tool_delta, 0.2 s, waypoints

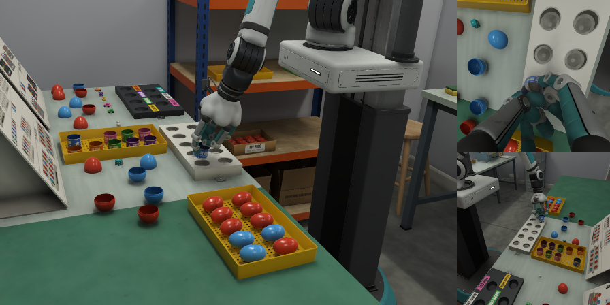R -37 451 1100, -34 93 15, 86 37 -36, 20, tips 0 29 99, 23 -6 148, 5 -12 115, -6 -11 116, -23 -6 148. Camera 527, 2 39 92, 100 -5 0

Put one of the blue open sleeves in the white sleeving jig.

R500506502500500500503t500499502i481501491m487499487r513498487l519501491
